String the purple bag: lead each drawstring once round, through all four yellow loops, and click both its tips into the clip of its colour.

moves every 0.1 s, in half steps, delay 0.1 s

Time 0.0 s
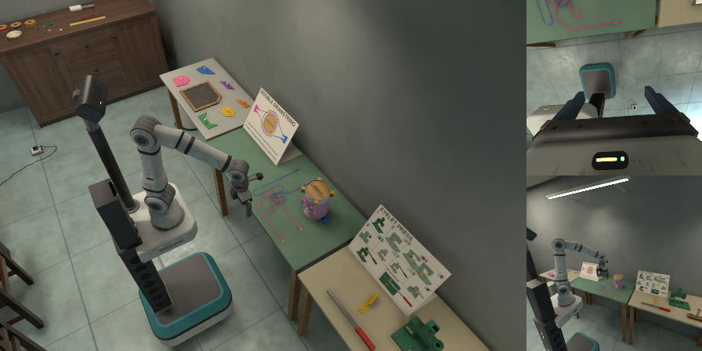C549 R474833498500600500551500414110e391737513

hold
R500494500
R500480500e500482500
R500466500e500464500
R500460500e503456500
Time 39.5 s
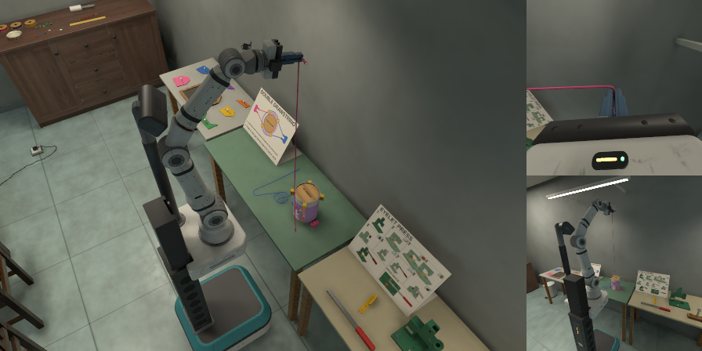C549 R531668525592515537514401505003e422731482

hold
hold
hold
hold
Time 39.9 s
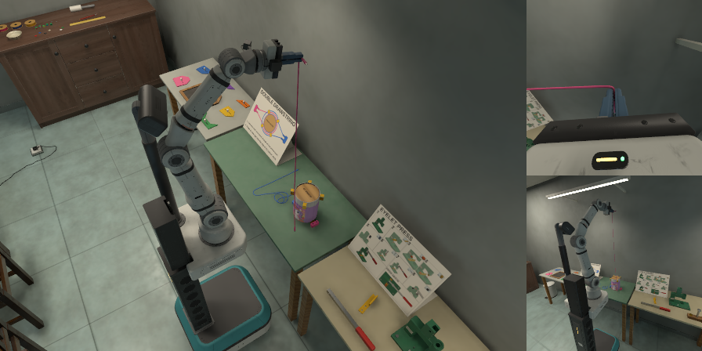C549 R531668525592515537514401505003e422731482

hold
hold
hold
hold
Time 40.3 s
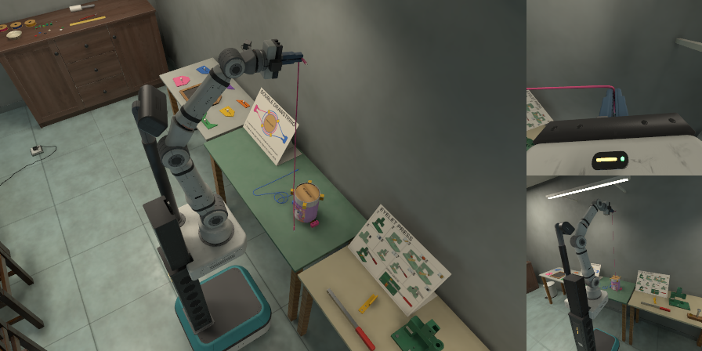C549 R531668525592515537514401505003e422731482

hold
hold
hold
hold
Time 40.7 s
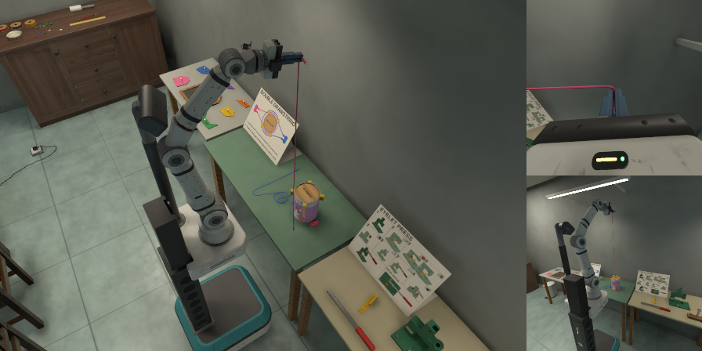C549 R531668525592515537514401505003e422731482

hold
hold
R536528484497508508500
R569556468495514514500
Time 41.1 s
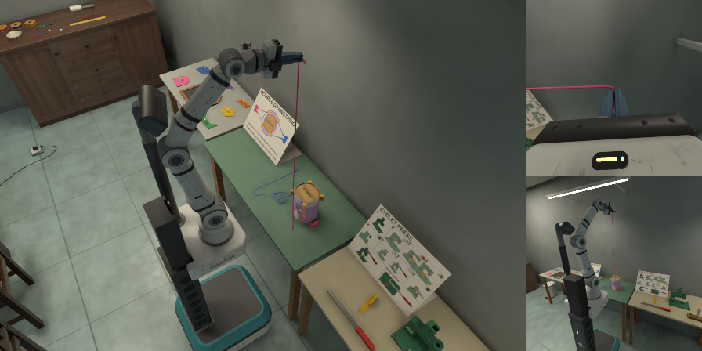C549 R531668525592515537514401505003e422731482

R593574463494518518500
R591576464494518518500
R584580471493516520500
R577586481493512520500
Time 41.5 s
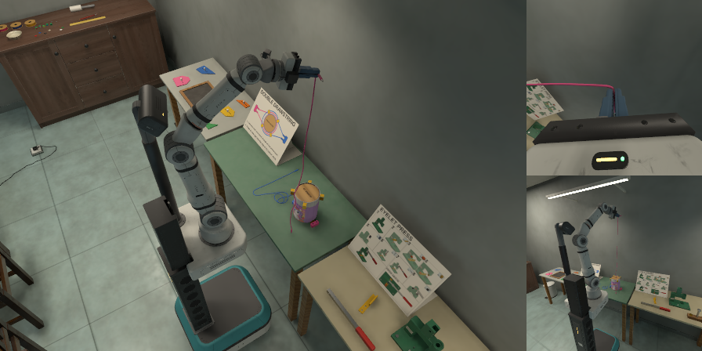C549 R547681519593527527526404507003e427730486

R573594493494508523500
R568598504495504524500
R562600512494502525500
R558602519494500525500
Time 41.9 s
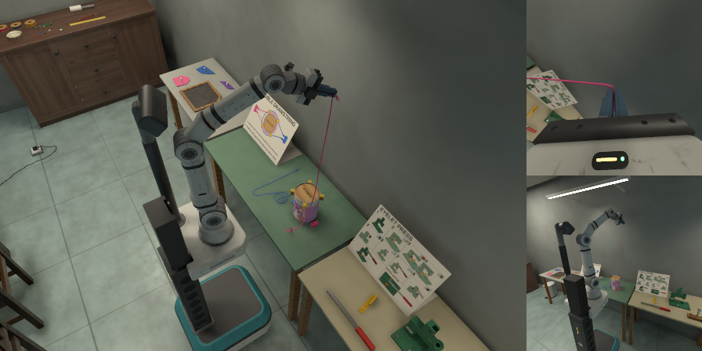C549 R562700517589542520541409509003e435729488

R555602522494498525500
R555604522494498525500
R555604522494498525500
R554604524494498525500
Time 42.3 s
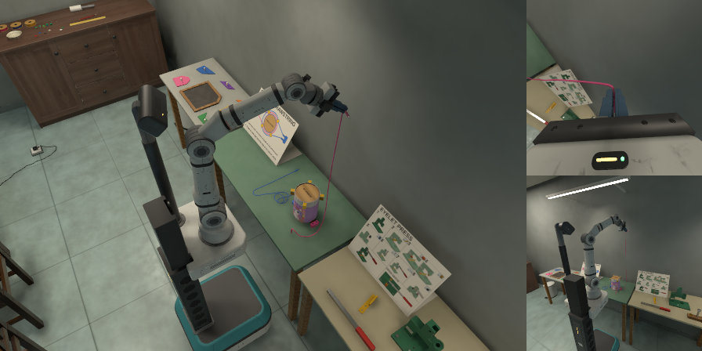C549 R573721521580558518556418513003e446728491

R554602524494498525500
R555604522494498525500
R555604522494498525500
R552606520494498525500
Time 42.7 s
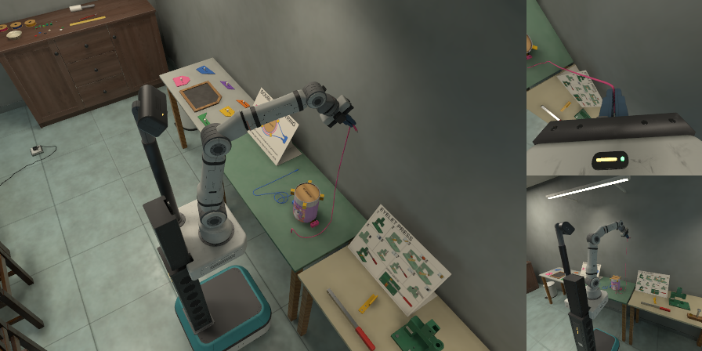C549 R585743526567572516570431517003e460730494

R542608517494498525500
R529610511494498525500
R509612501494500525500
R488614489495502524500
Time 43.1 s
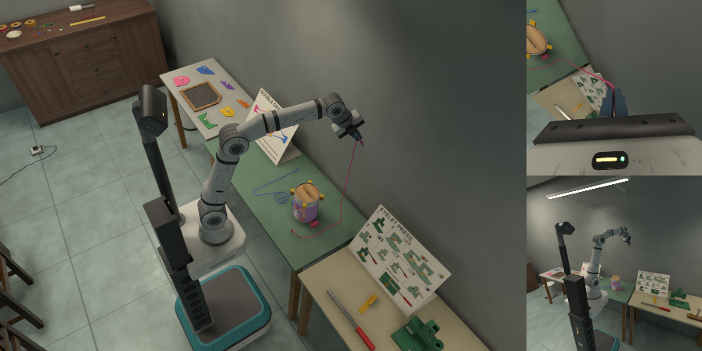C549 R594765529553584514581445521003e474734498

R466608479495502521500
R449600471496504519500
R437596468494504518500
R434596465494504518500
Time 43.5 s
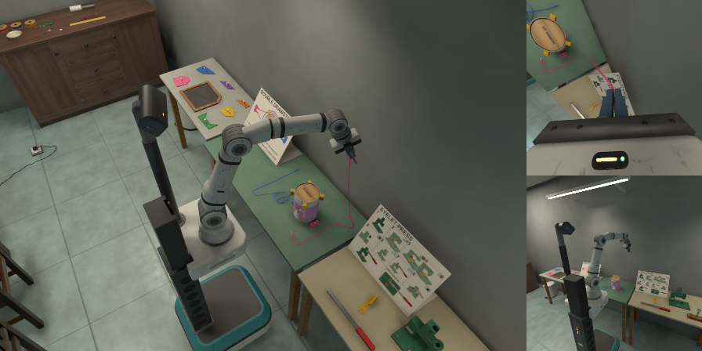C549 R588787526540591510589459521003e474734498

R434594465496504519500
R435594467497504518500
R439596469497504518500
R444600475496502517500
